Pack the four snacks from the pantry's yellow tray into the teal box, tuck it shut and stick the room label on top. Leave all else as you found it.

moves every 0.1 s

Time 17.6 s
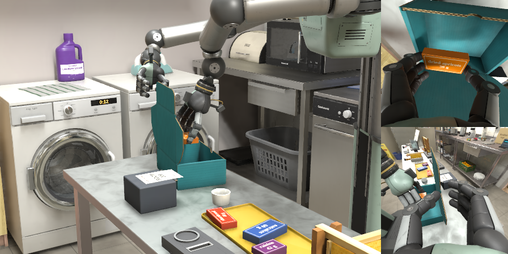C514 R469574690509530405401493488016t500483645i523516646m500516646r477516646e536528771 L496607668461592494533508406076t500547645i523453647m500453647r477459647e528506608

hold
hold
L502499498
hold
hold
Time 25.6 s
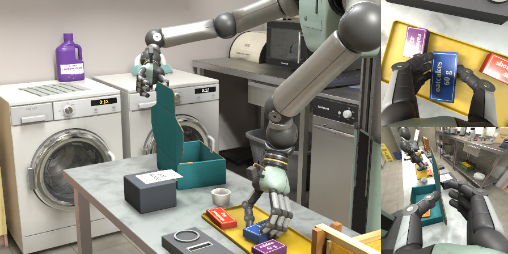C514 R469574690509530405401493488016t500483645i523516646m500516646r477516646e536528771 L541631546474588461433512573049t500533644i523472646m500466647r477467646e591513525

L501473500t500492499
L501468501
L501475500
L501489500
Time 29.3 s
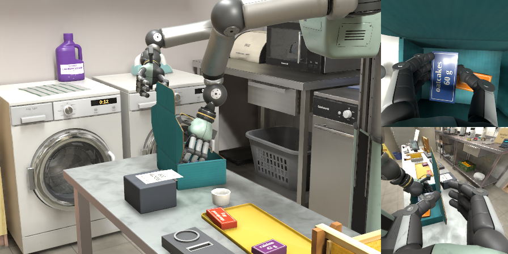C514 R469574690509530405401493488016t500483645i523516646m500516646r477516646e536527771 L496627649461588475467512594049t500533645i523472646m500467647r477468646e529513614

L500520498
L501510499
L501502499
hold
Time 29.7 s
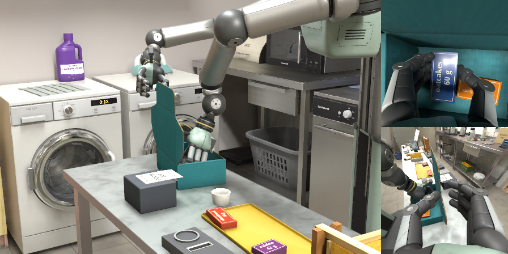C514 R469574690509530405401493488016t500483645i523516646m500516646r477516646e536527771 L495633649460588475467512594049t500533645i523472646m500467647r477468646e530519614

hold
L501499499t500494499m500506499r500503500
L501498499t500498500i500501500m500502500r500501500
Lt500501500i500499500m500499500r500499500
L502495499
L503484499t500501500i500498500m500499500r500499500
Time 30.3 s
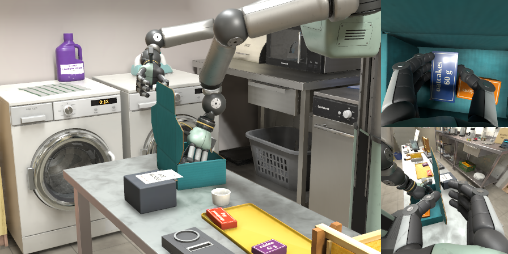C514 R469574690509530405401493488016t500483645i523516646m500516646r477516646e536527771 L495632649460588475467512594052t500535645i523472646m500466647r477466646e530518613

L504472500t500501500i500498500m500499500r500499500
L509460501500499500500t500503500i500496500m500497500r500497500
L515452500500498500500t500504500i500494500r500496500
L519453490501493500500i500493500r500497500e496460496
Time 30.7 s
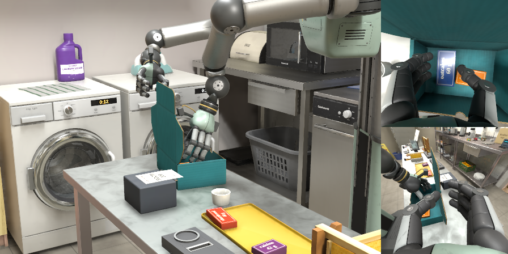C514 R469574690509529405401493488016t500483645i523516646m500516646r477516646e536527771 L499616649461588475466511593055t500537645i523468646m500464647r477464646e528508610

Re497499496 L521459477502487500500e497450495
L521468464502482499500e500453490
L521475455503479499500e503463477
L521479451503477499500e505468472
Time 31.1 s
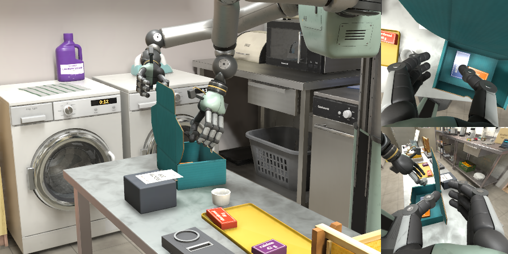C514 R469574690509529405401493488016t500483645i523516646m500516646r477516646e536528771 L508602636467590470445508583058t500539645i523463646m500463647r477463646e528489604

L520482450503475498500e507473466
L518486450504474498500
L517493449504473499500
L513500448504471499500
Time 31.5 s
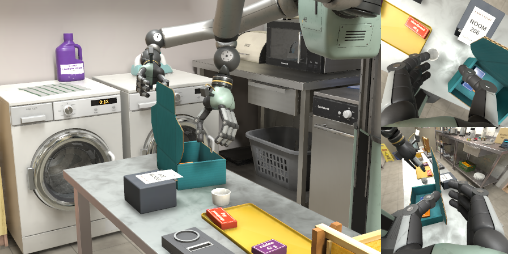C514 R469574690509530405401493488016t500483645i523516646m500516646r477516646e536528771 L516596614482592466417505556058t500539645i523463646m500463647r477463646e532481586

L510507448504470499500
L507515449505469499500
L503521450505469499500
L501525452505469499500
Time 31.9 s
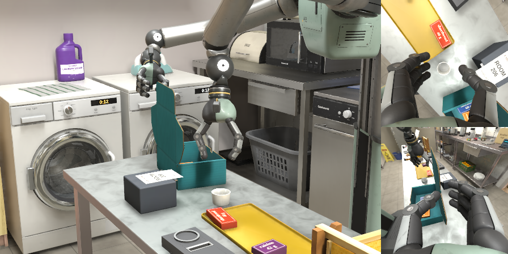C514 R469574690509530405401493488016t500483645i523516646m500516646r477516646e537528771 L519602592499595468401504514058t500539645i523463646m500463647r477463646e540486565

L500528455504470499500
L499530456504470499500e519529469
L499530460504473500500e519533474
L501530472503482500500e510528487
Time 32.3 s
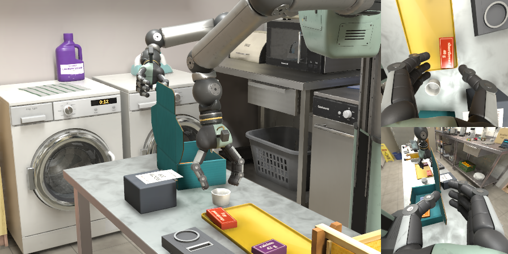C514 R469574690509530405401493488016t500483645i523516646m500516646r477516646e536527771 L518615574513596477405506470058t500539645i523463646m500463647r477463646e548498551

L501527487501492500500e503523498
L500514498e499515502
hold
L501498501500500501500
